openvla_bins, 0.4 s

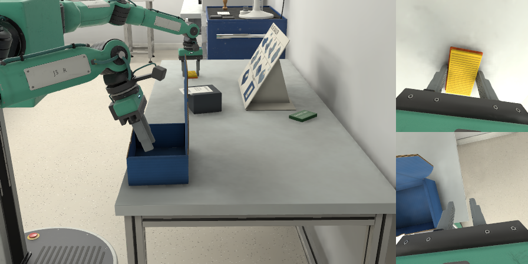R -113 22 1041, 36 87 35, 0 37 -93, 30. L -35 -280 2206, 1 93 37, -99 6 -12, 57. Base. Camera 1349, -1 -93 -37

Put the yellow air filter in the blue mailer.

128 128 128 128 128 128 70 128 104 119 128 128 128 110 128 128 128
